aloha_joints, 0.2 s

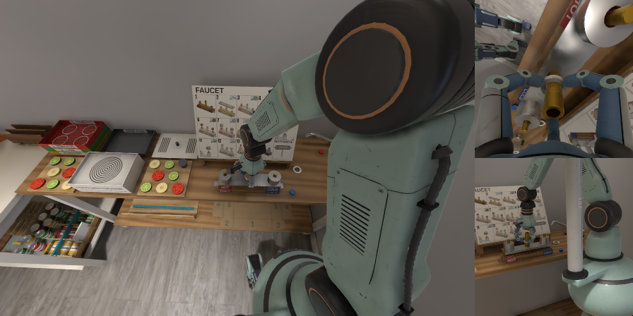R joints -16 19 125 -2 30 23, 358 114 80, -2 1 -100, 99 -10 -3, 34, tips 0 -25 132, 22 12 132, -22 12 132. Torso joints 289. Base. Camera 43 202 689, 56 -7 -82, -12 -99 0
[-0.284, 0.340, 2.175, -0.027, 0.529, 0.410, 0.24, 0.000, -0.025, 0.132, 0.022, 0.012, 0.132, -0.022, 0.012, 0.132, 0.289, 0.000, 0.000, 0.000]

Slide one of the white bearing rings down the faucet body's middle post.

[-0.282, 0.385, 2.181, -0.029, 0.477, 0.410, 0.13, 0.000, -0.022, 0.131, 0.019, 0.011, 0.131, -0.019, 0.010, 0.130, 0.289, 0.000, 0.000, 0.000]
